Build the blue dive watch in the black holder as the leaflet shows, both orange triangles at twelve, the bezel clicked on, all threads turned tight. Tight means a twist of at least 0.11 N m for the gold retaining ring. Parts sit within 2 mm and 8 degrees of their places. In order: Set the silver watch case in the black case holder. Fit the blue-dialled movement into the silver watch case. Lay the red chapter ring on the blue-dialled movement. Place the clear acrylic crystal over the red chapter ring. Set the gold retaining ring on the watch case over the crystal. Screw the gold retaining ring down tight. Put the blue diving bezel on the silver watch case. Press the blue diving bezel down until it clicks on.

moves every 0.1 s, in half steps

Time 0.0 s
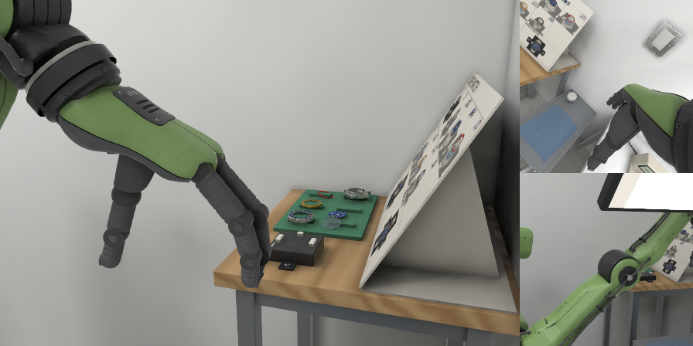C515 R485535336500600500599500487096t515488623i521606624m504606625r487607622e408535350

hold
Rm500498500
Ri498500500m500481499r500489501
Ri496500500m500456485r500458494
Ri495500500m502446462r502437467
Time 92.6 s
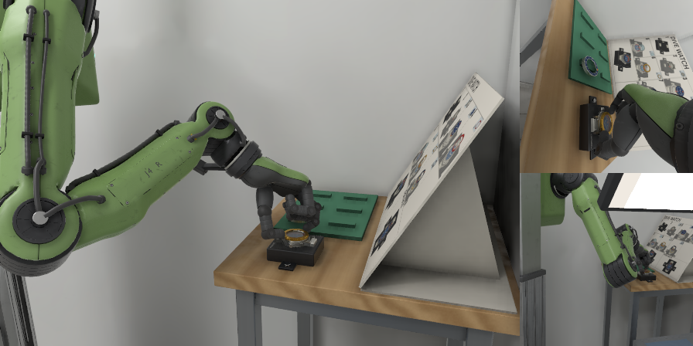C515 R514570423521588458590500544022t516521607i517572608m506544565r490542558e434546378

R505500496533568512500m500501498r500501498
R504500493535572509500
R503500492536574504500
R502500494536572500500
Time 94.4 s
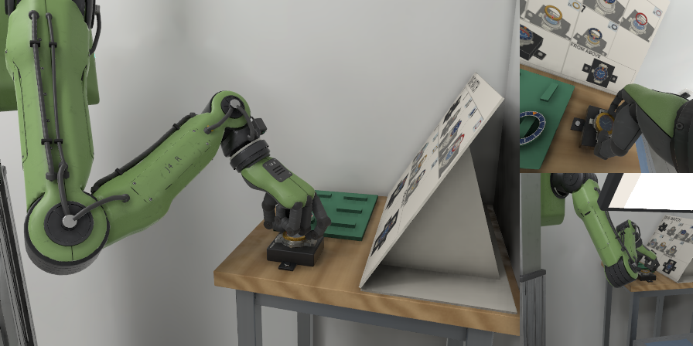C515 R513570424507599509581500441022t518521607i517572607m506545564r490543556e441549384

R502498501481470511500t498497500i499503500
R503498502472454513500t499496500i499504500
R504498505467442514500i500503500m500499502r500499502
R502498504463432512500i500502500m500499505r500499505
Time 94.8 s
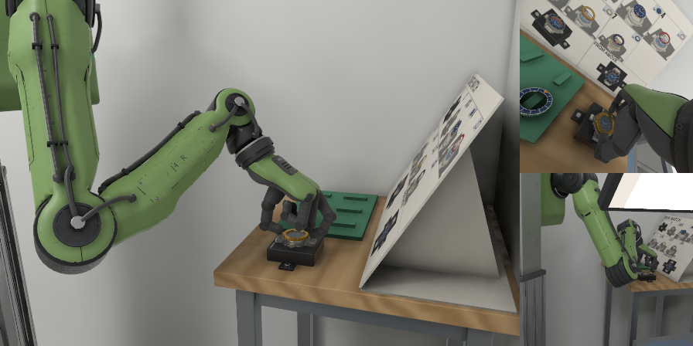C515 R514570423498600491595499468028t516517607i516576607m506544564r490542557e443550386

R499500504460424507500m500499507r500499505
R498500503458418501500m500500506r500499506
R497502505458416494500m500500505r500499505
R497500505460416488500
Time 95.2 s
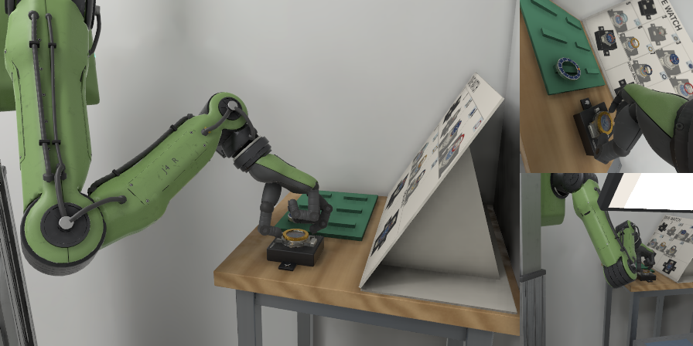C515 R514570423510593463597500524028t517517607i516576607m506543572r490541564e439549383

R495502504463420483500m500500502
R495502504469428482500
R494502501476436482500
R497504501484448485500
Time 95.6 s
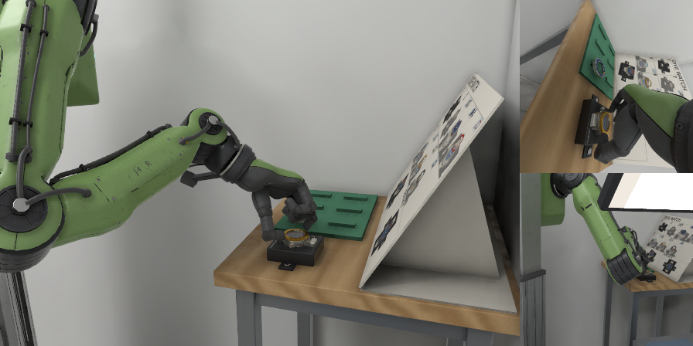C515 R514570423543579456571500570028t517517607i516577607m506543574r490540566e432539369

R497504501491460489500
R499504502496476495500
hold
hold
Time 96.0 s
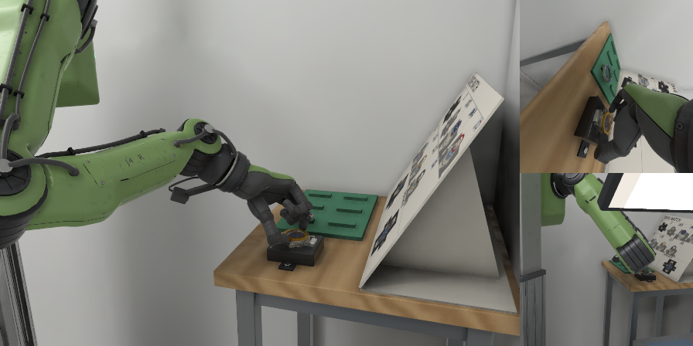C515 R515570423555575462556500583028t517517607i516577607m506543574r490540566e433529361

hold
Rt500505499i500495500
hold
Rt500505500i500495500
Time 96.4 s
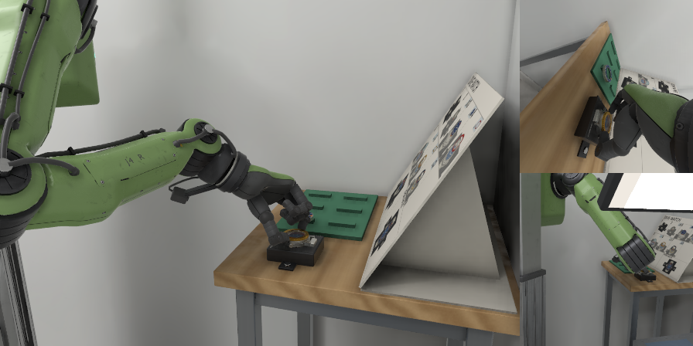C515 R515570423554575462557500582023t516520606i517573608m506543574r490540566e433529361

Rt500499500i500499500
Rt500501500i500498499m500500499
R500500500t501503499i501495498m500500497r500500497
Rt501505499i501494498
Ri501495499m500500497r500500497
R500500500502506501500t500506499i501493499m500500497r500500497
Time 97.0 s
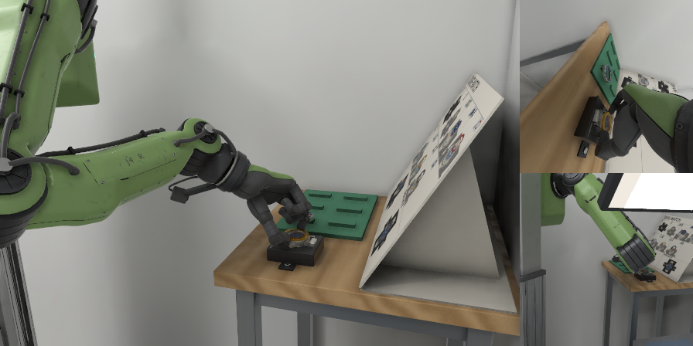C515 R515570423554575462557500582022t517521606i517572607m506543571r490541563e433529361

R500500500504518505500m500500497
R502500501507530507500i501493498m500500497r500501497
R503500499509536511500
R504500501513542513500t501506498m500500497r500501497
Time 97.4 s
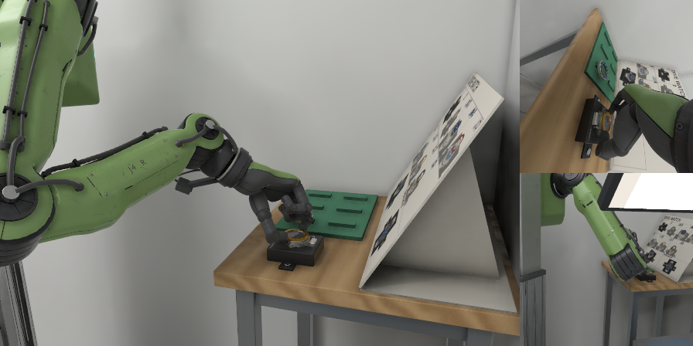C515 R514570423543579457571499571022t516521607i517572608m506544567r490541559e432538369

R506500499516548515500
R505500496523556515500m500500497r500501498
R505500496529562514500
R505500496533568512500
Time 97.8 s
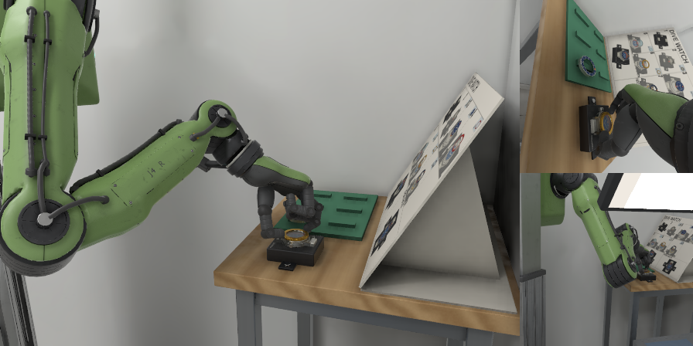C515 R514570423518590459592499539022t516521606i517572608m506544564r490543556e436548381

R504500493535572509500m500501499r500501499
R503500492536574504500
R502502494536574500500
R500502493537572495500
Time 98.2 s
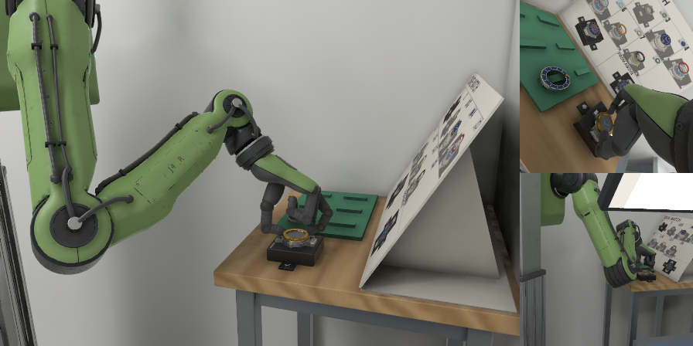C515 R514570424498598480599500488022t516521606i517572608m506544563r490543556e442550386

R500502493534568491500
R499502494532560488500
R497504493533552483500
R499504494524538485500
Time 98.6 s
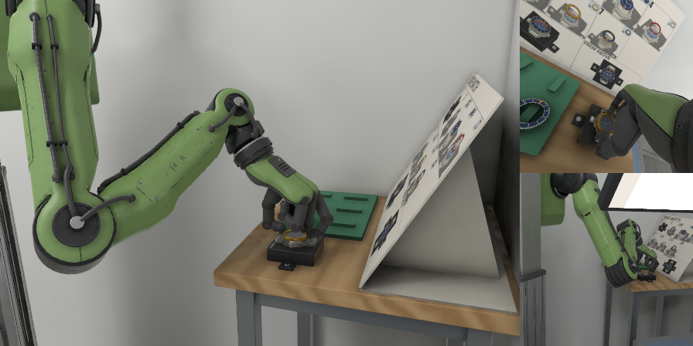C515 R513570424503600505585500448022t516521606i517572608m506545563r490543556e442550385

R499504494513520492500
hold
hold
R501504498499498502500t500504499i500494499
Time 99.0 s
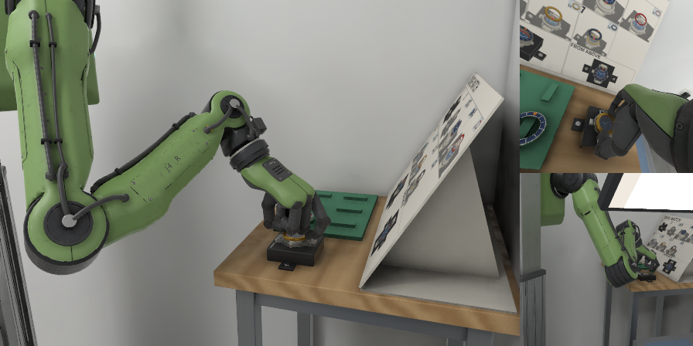C515 R513570424508599510580500440022t517521606i517572608m506545563r490543556e441549384

R501504498496494502500t500501500i500498500
R501502498488484507500t500499500i500501500
R503500499481472511500t499498500i500502500
R503500502471456515500t498496500i500504500
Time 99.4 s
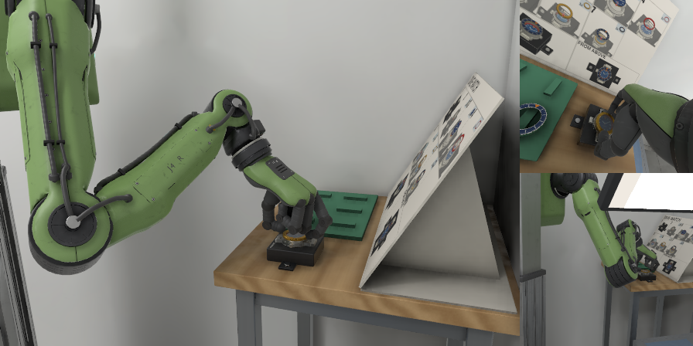C515 R513570423502600503586500449023t517520606i517573607m506545563r490543556e442550385

R502498504467442514500t500497500i500504500m500500501r500499501
R502498504462432511500t500498500m500499506r500498505
R499500504461424505500m500498507r500497506
R499500504460418500500i499500500m500499507r500498506
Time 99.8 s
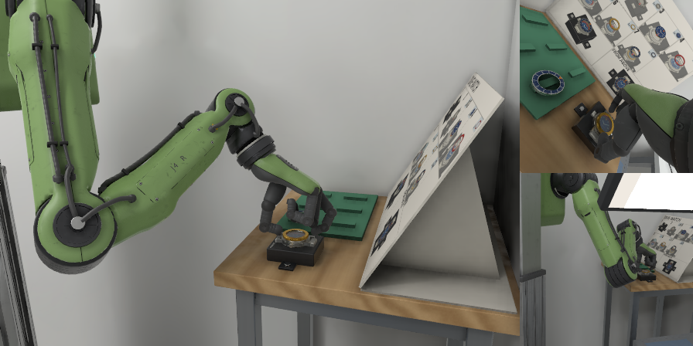C515 R514570423499597477600499494028t517517606i517577608m506543568r490541560e442550386

R497502505457414496500m500500505r500499505
R495500504457416489500m500501504r500500504
R495502504462420485500
R495502504470428480500
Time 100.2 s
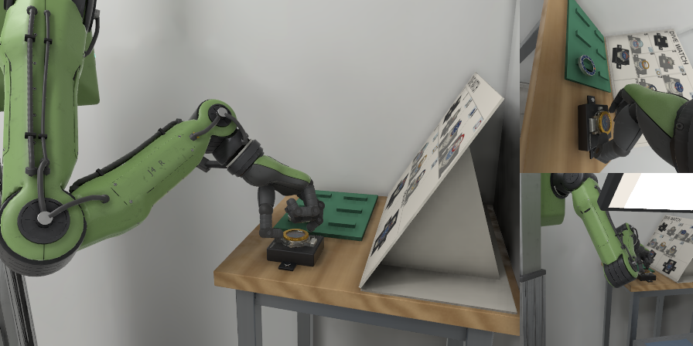C515 R514570423527586456586500551028t517517606i516577608m506544574r490540565e435545377

R494502501477436480500
R496504499484448485500
R497506501491460489500
R499504502496478495500
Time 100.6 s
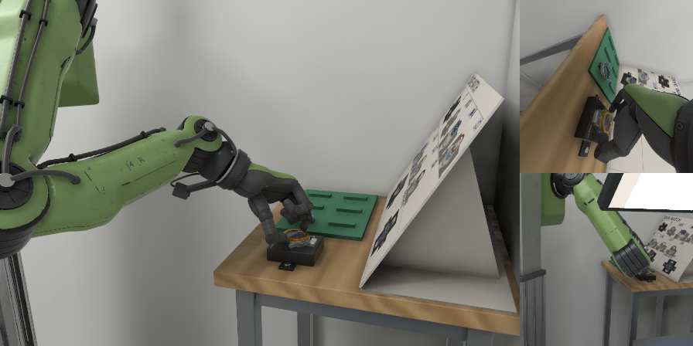C515 R515570423552576461560500580028t517517606i516577608m506544574r490540566e433531363

hold
hold
R500500500500500500500
hold
Rt500504500i500496500
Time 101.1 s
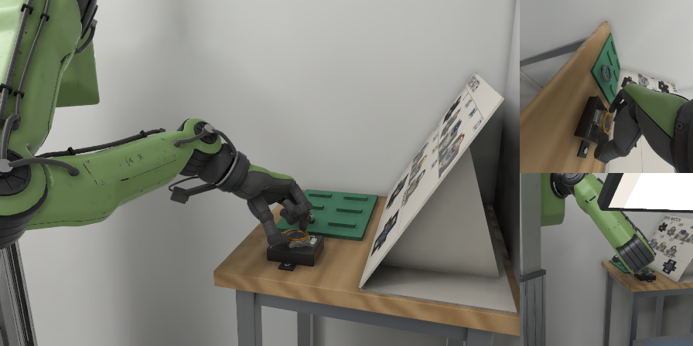C515 R515570423554575462557500582028t517517606i516577608m506544574r490540566e433529361

Rt500505500i500495500
Ri500495500
Rt500499500i500499500
Rt500501499i500497499m500500499r500500499
R500500500t500504499i501495498m500500497r500500497
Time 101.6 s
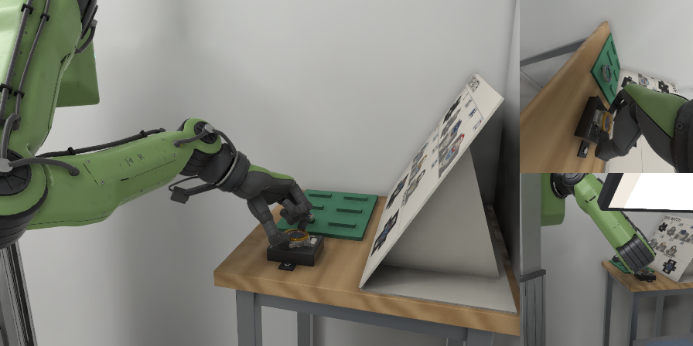C515 R515570423554575462557500582023t516520606i517573608m506544573r490540565e433529361

R500500500502502501500t501506499i501495498
R500500500503512502500i501493498m500500497r500500497
R500500500506524506500t501506499m500500497r500500497
R502500501508534510500m500500497
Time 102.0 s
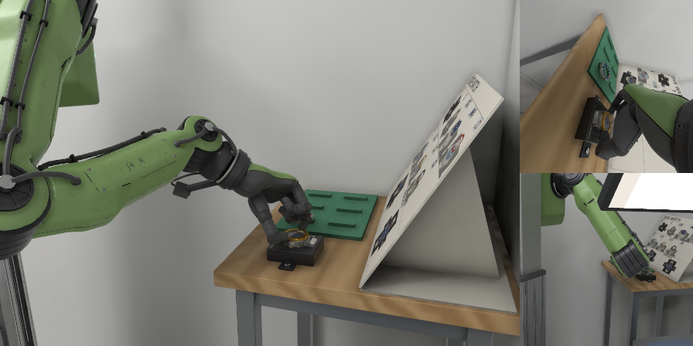C515 R514570423548578459566500575022t516521606i517572607m506544569r490540561e432534365

R503500499511538512500m500500497r500501497
R504500501516544513500m500500497
R506498499519552515500m500500497r500501497
R505498496525560516500
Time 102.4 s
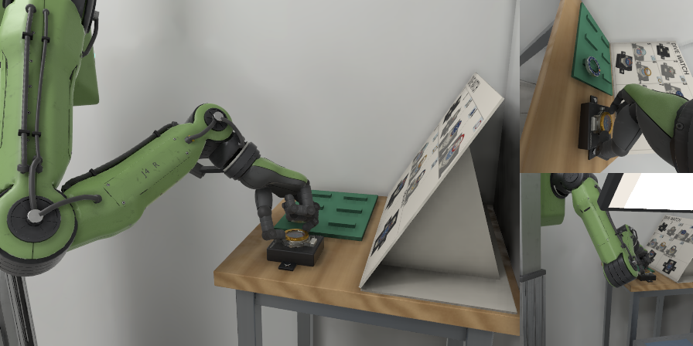C515 R514570423525587457587500549022t516521607i517572607m506544565r490542558e434545377

R505500496529564514500m500501497r500501498
R503500495534570510500
R503500495537574505500
R503500492538574501500
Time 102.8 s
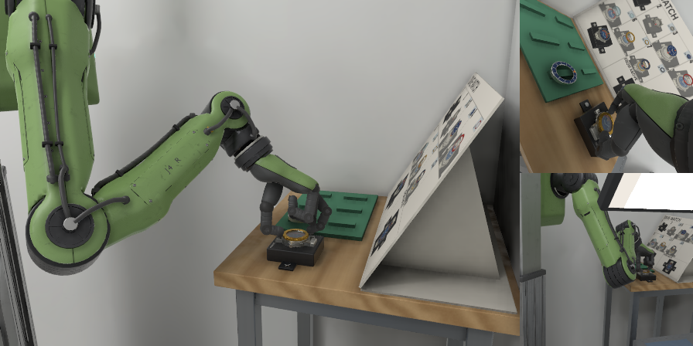C515 R514570424500597474600500501022t516521606i517572607m506545563r490542556e440550385

R500502493535572497500
R500502493533568493500
R499502494534564489500
R497504493533556483500
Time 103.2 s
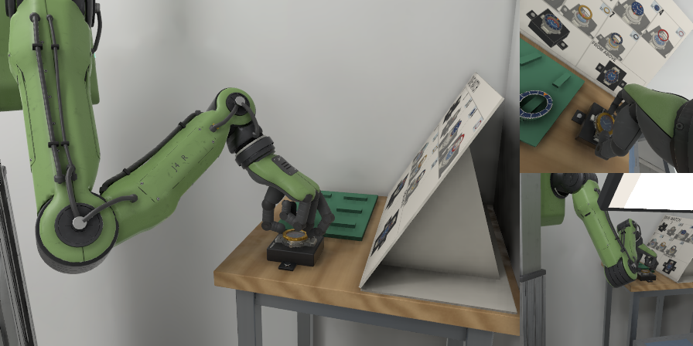C515 R513570424500600500589500454022t516521606i517572607m506545563r490542556e443550387

R497504493528546483500
R498504496517528489500
R499504497508510496500
hold
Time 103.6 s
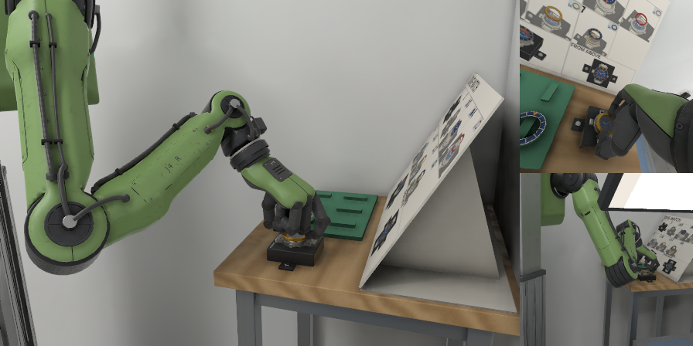C515 R513570424508599510580500440022t517521606i517572607m506545563r490542556e441549384

hold
R499504497499498502500t500505499i500495499r500501500
R501504498496494502500t500502500i500498500r500501500
R501502498488484507500t500499500i500501500r500499500
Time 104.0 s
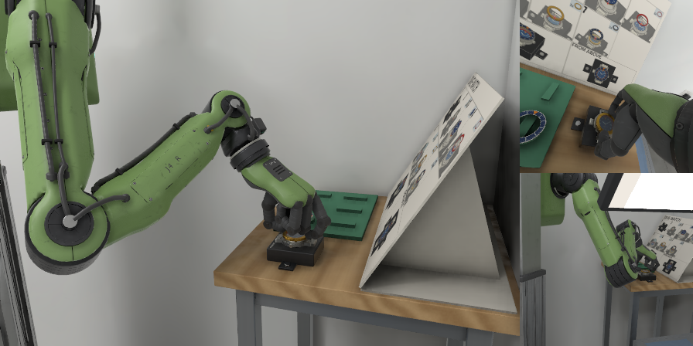C515 R513570424506599509582500442022t517521607i517572607m506545563r490543556e441549384

R503500499480470513500t500498500i500502500r500499500
R503500502471456515500t498496500i500504500
R502498504467442514500t499497500i499504500m500500501
R499498504463432509500m500499505r500499505
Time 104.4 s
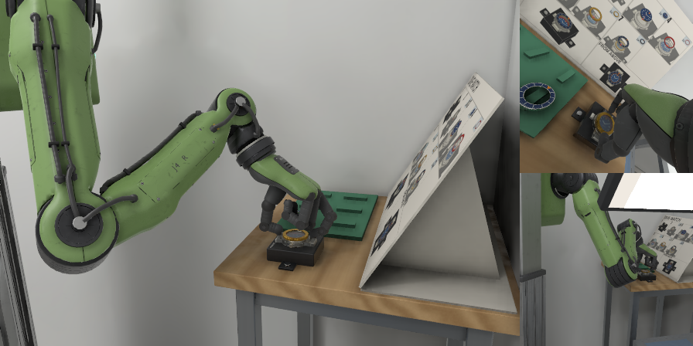C515 R514570423497599488596500473028t516517606i516576607m506545563r490542556e443550386

R499500504461424505500m500498507r500498506
R499502504458418501500m500499507r500498506
R498502506457414496500m500500506r500499505
R497500505460416488500
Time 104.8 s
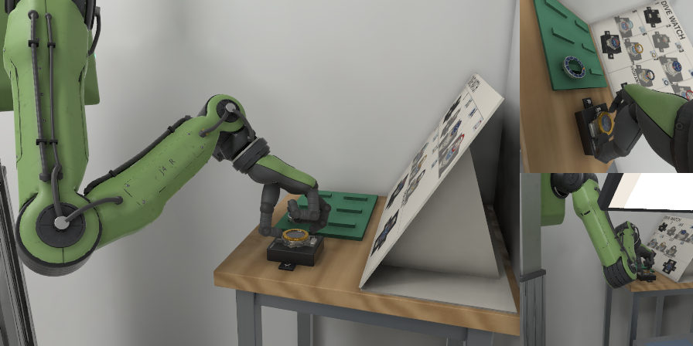C515 R514570423514591461595500532028t516517606i516577607m506543572r490540564e439549383

R495500504462420482500
R494502501469428482500m500500501r500500501
R494502501476436482500
R497504501484448485500
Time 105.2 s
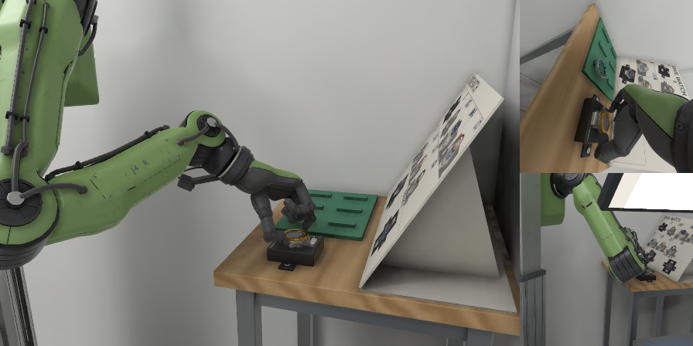C515 R514570423546578457568500574028t516517606i516577607m506543574r490540566e432539369

R497504501492460490500
R497504501496476495500
hold
hold
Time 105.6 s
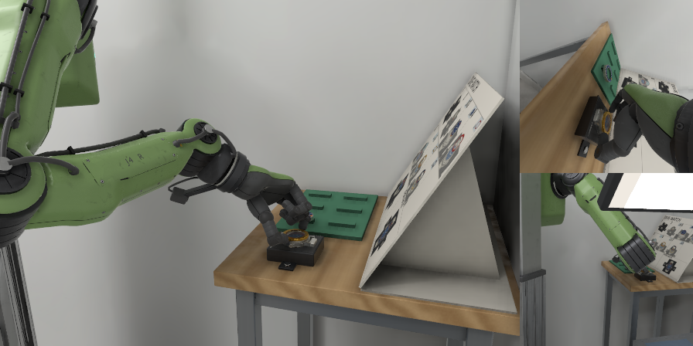C515 R514570423555575463556500583028t516517606i516577607m506543574r490540566e433529361

hold
Rt501505500i501495500
hold
Ri500495500
Rt500499500i500499500
Rt499501499i500497499m500500499r500501499
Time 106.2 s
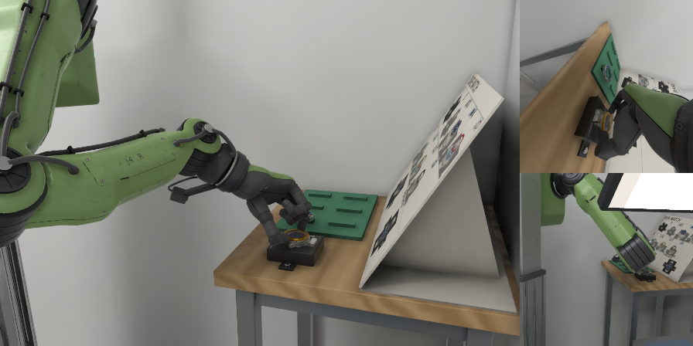C515 R514570423554575462556500583023t517520607i516573608m506543574r490540566e434529361

Rt500502499m500500497r500501497
R500500500502508501500t500504499i501495499
R503500499504520505500t501504500i501494499m500500497r500500497
R502500501507530507500t501505499m500500497r500500497
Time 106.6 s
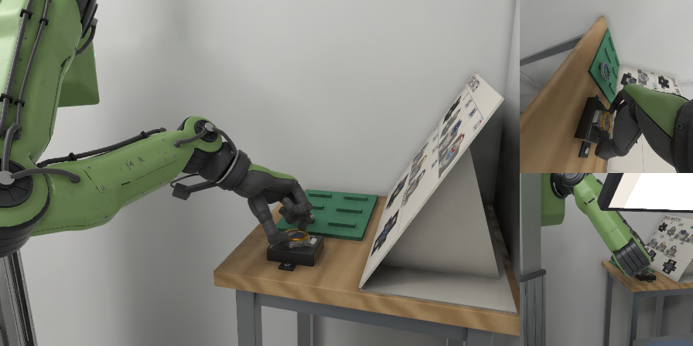C515 R514570423549577459564500577022t516521606i517572607m506543570r490541562e432532364

R502500501509536511500t501506499i501493498m500500497
R503500499513542513500m500500497r500501497
R504500498517548514500m500500497
R505500496523554515500m500500497r500501497
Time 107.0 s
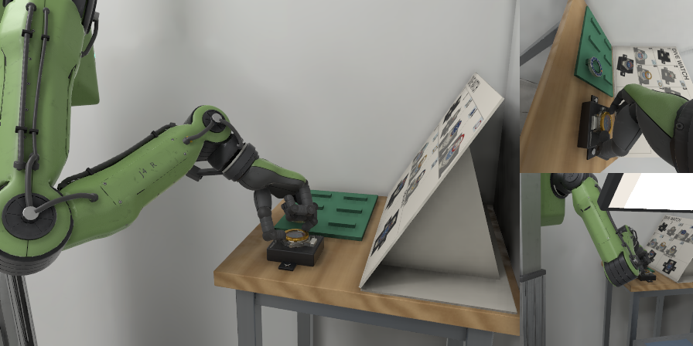C515 R514570423528585456584500554022t516521607i517572607m506543566r490542559e433544375

R505500496529562514500
R505500496533568512500m500501498r500501498
R504500493535572509500
R503500492536574504500
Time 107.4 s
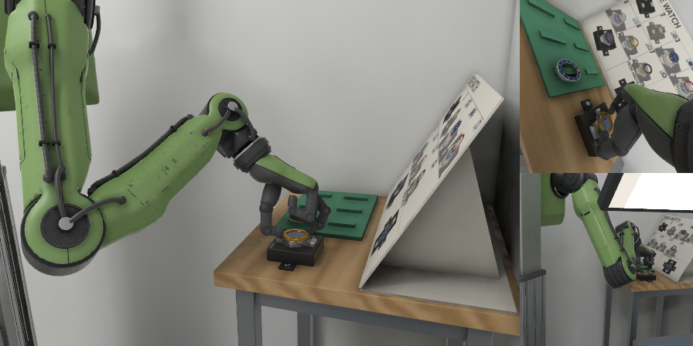C515 R514570423503596471600499508022t516521607i517572607m506544564r490543556e439550385

R502502494536574500500
R500502493537570495500
R500502493534568491500
R497502493532560488500
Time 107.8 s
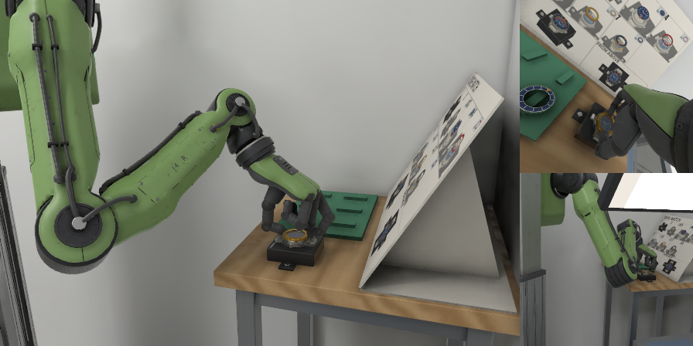C515 R513570424498600496591500459022t517521607i517572607m506544564r490543556e443550387

R497502493533552483500
R498502496524538485500
R498502496
R499502497504506498500
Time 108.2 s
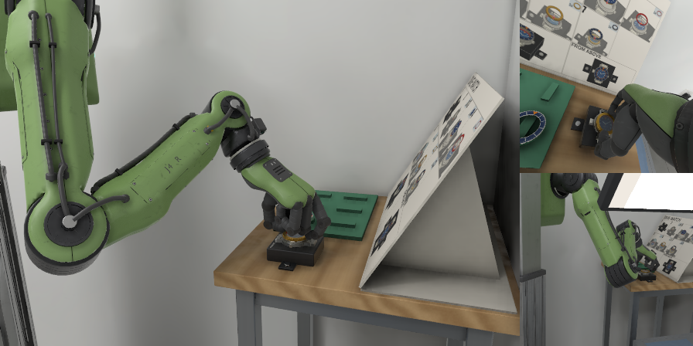C515 R513570424507599510581500441022t517521607i517572607m506544564r490543556e441549384

hold
R499502497500500500500
Rt500503499i500496499
R501502498497498501500t499500500i500499500
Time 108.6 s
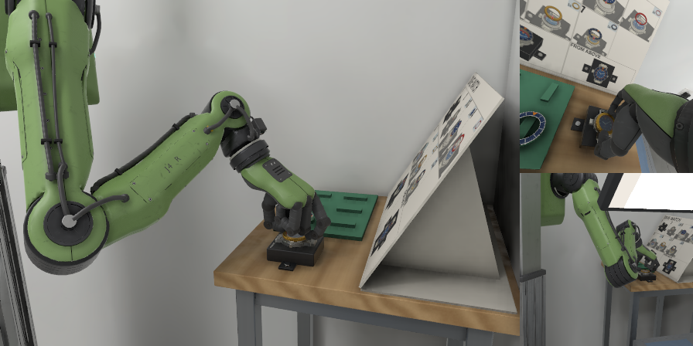C515 R513570424507599510580500440022t517521607i517572607m506544564r490543556e441549384

R501502498492490504500t500498500i500502500
R502500501485478509500t499497500i500503500
R502498501477462513500t498496500i499505500
R502498504468448515500t499497500m500500502r500499502
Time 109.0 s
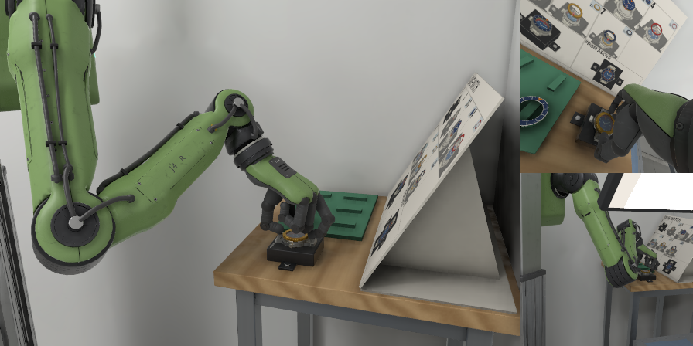C515 R513570423499600498590500457028t516517607i516576607m506544564r490543556e442550385

R502498504465436513500t500499500m500499506r500499505
R501500506461428508500m500500506r500498506
R499500504459420504500m500500506r500499506
R498500503458416499500m500500505r500499505
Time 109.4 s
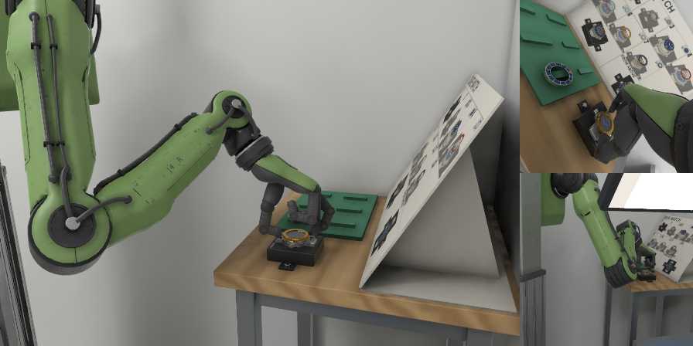C515 R514570423503595469600500509028t516517607i516577607m506544571r490541564e441550385

R497500505458416491500
R495502504461418486500
R495502504466424482500
R494502501473430480500
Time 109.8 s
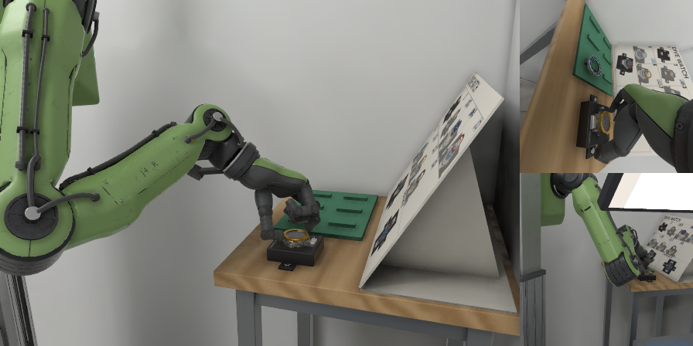C515 R514570423535582455579500562028t516517607i516577607m506544574r490540566e434544376

R496502502480440482500
R497504501489452488500
R499504502494470494500
R499502502499486497500
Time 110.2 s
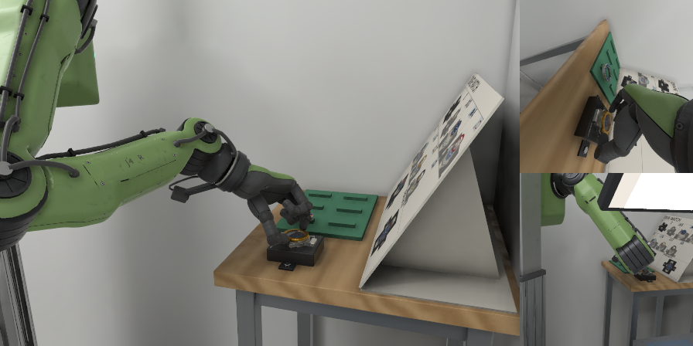C515 R515570423554575462557500582028t516517607i516577607m506544574r490540566e433530362

R499502502500496500500
hold
R500500500
Rt501506499i501495500
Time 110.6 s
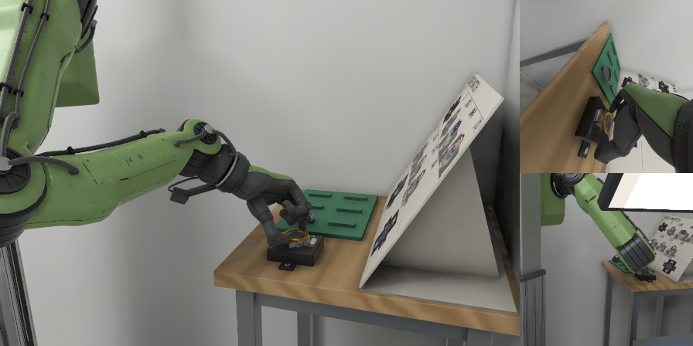C515 R514570423554575463556500583028t516517607i516576607m506544574r490540566e433529361

hold
Rt500504500i500495500
Rt500499500i500499500
Rt500502500i501497499m500500499r500500499
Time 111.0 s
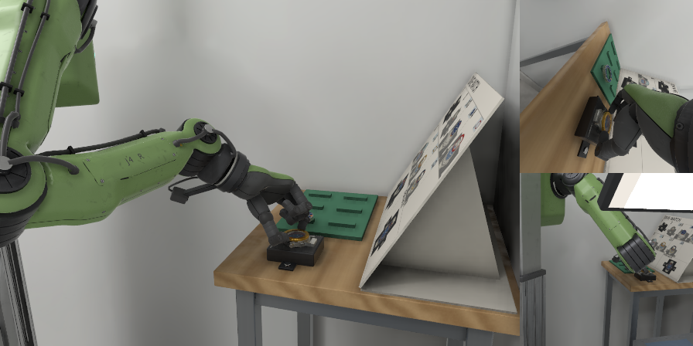C515 R514570423554575463556500583023t517520606i517573608m506544574r490540566e434529361

Rm500500497r500500497
R500500500502508501500t500503499i500496499
R503500499504520505500t500504499i500495499m500500497r500500497
R503500499507530507500m500500497r500501497
